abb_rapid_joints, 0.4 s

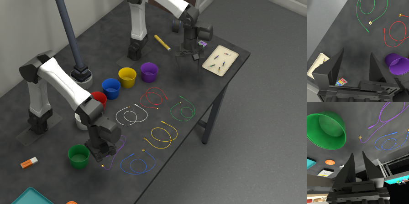R joints 3 2 110 52 93 22, 364 -275 86, 27 -3 -96, 32 95 6, 26. L joints -14 -8 117 60 81 113, 365 308 116, 22 -11 -97, -79 -60 -11, 75. Camera 981 -938 1457, -35 56 -76, 78 62 10
T_ROB_R: MoveAbsJ [3.1,1.8,110.2,52.3,92.8,21.9], vmax, fine, tool0;
T_ROB_R: g_MoveTo 25.6;
T_ROB_L: MoveAbsJ [-14.1,-7.7,116.6,60.2,80.8,113.4], vmax, fine, tool0;
T_ROB_L: g_MoveTo 75.0;

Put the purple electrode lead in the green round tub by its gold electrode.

T_ROB_R: MoveAbsJ [4.3,18.6,98.4,60.2,91.2,19.1], vmax, fine, tool0;
